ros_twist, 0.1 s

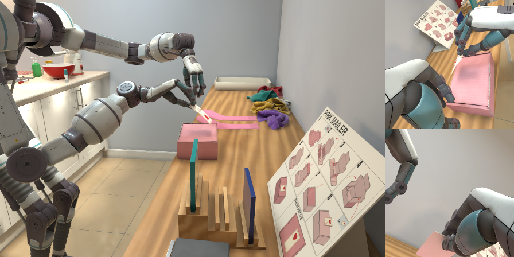R 741 39 199, 81 6 -58, 59 -6 81, 0, tips 22 50 154, 30 66 156, 6 69 154. L 723 217 205, 0 0 -100, -65 76 0, 31, tips 21 -32 153, 30 -84 154, 5 -84 154. Base. Camera 934 -1099 476, -15 94 -32, 99 16 -1

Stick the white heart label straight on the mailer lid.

right_twist: {linear: {x: 0.006, y: 0.009, z: -0.010}, angular: {x: 0.00, y: 0.00, z: 0.00}}
right_gripper: {position: 0.000}
right_thumb: {thumb_x: 0.000, thumb_y: 0.000, thumb_z: 0.000}
right_index: {index_x: 0.000, index_y: 0.000, index_z: 0.000}
right_middle: {middle_x: 0.000, middle_y: 0.000, middle_z: 0.000}
left_twist: {linear: {x: 0.000, y: 0.000, z: 0.000}, angular: {x: 0.00, y: 0.00, z: 0.00}}
left_gripper: {position: 0.031}
left_thumb: {thumb_x: 0.000, thumb_y: 0.000, thumb_z: 0.000}
left_index: {index_x: 0.000, index_y: 0.000, index_z: 0.000}
left_middle: {middle_x: 0.000, middle_y: 0.000, middle_z: 0.000}
cmd_vel: {linear: {x: 0.000, y: 0.000}, angular: {z: 0.00}}
